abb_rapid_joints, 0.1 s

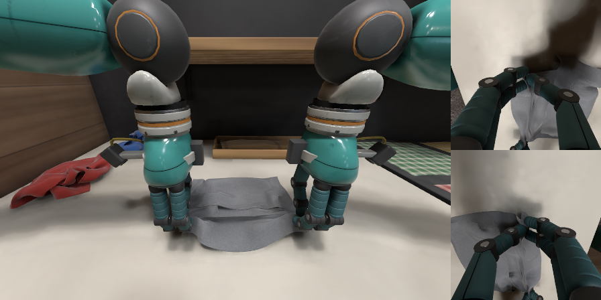R joints 66 50 -61 116 74 -93 -103, 378 -130 42, -2 0 -100, -100 0 2, 0, tips 0 -7 146, 12 5 146, -12 4 147. L joints 80 44 -76 112 79 -84 -94, 375 70 42, -1 0 -100, 100 1 -1, 0, tips 0 10 146, 12 -4 148, -12 -4 147. Torso joints 479. Base. Head 0 25. Camera 200 0 246, 91 0 -42, 0 -100 0
T_ROB_R: MoveAbsJ [66.4,49.7,-61.4,116.2,74.1,-93.1,-103.1], vmax, fine, tool0;
T_ROB_R: g_MoveTo 0.0;
T_ROB_R: Set_thumb [0.0,-7.2,145.6];
T_ROB_R: Set_index [11.5,5.2,146.5];
T_ROB_R: Set_middle [-11.5,4.3,146.7];
T_ROB_L: MoveAbsJ [80.2,43.6,-76.0,112.2,78.7,-84.0,-94.4], vmax, fine, tool0;
T_ROB_L: g_MoveTo 0.0;
T_ROB_L: Set_thumb [0.0,9.9,146.3];
T_ROB_L: Set_index [11.5,-3.9,147.6];
T_ROB_L: Set_middle [-11.5,-3.9,146.5];
Set_torso [478.9];
Set_base [0.0,0.0,0.0];
Set_head [0.0,25.1];

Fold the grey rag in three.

T_ROB_R: MoveAbsJ [67.0,49.8,-61.0,115.9,74.9,-93.5,-103.3], vmax, fine, tool0;
T_ROB_R: Set_thumb [0.0,19.3,129.5];
T_ROB_R: Set_index [11.5,-14.6,136.0];
T_ROB_R: Set_middle [-11.5,-16.1,136.0];
T_ROB_L: MoveAbsJ [80.6,44.1,-75.5,112.2,79.5,-84.4,-94.9], vmax, fine, tool0;
T_ROB_L: Set_thumb [0.0,-18.0,129.6];
T_ROB_L: Set_index [11.5,18.9,134.8];
T_ROB_L: Set_middle [-11.5,14.8,136.1];
Set_base [-0.1,0.2,0.0];
